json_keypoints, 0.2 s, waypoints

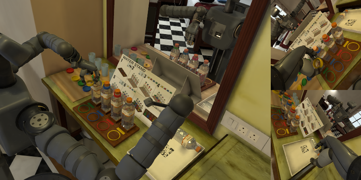R 442 -501 312, 0 0 -100, 82 57 0, 24, tips 15 20 124, 15 74 126, 6 44 74, -10 40 66, -22 39 60. L 427 -4 241, 0 1 -100, -94 35 1, 34, tips 15 -21 124, 24 -70 125, 6 -70 125, -10 -42 56, -22 -41 51. Base. Camera -126 -820 966, 59 53 -62, 71 -70 7
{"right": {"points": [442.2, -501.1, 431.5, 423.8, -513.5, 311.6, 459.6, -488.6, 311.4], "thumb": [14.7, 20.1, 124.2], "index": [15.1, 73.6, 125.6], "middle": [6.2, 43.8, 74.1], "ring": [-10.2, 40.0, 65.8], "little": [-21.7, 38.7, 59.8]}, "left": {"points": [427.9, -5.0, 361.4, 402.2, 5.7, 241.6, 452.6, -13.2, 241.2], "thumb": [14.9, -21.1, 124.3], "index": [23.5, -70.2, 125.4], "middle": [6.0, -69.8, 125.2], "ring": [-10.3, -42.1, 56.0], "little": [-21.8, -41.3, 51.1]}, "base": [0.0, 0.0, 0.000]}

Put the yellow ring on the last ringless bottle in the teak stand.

{"right": {"points": [442.5, -500.3, 432.1, 423.9, -512.8, 312.2, 460.1, -487.6, 312.1], "thumb": [14.7, 20.8, 124.3], "index": [14.9, 73.4, 124.8], "middle": [6.2, 43.8, 73.6], "ring": [-10.3, 40.0, 65.8], "little": [-21.4, 38.6, 59.9]}, "left": {"points": [437.2, -56.4, 373.2, 419.0, -49.5, 253.2, 455.7, -63.0, 253.3], "thumb": [16.0, -33.7, 121.3], "index": [22.5, -62.5, 123.6], "middle": [5.9, -64.3, 123.7], "ring": [-9.6, -41.5, 56.3], "little": [-21.4, -41.3, 51.0]}, "base": [-0.1, 0.0, 0.000]}
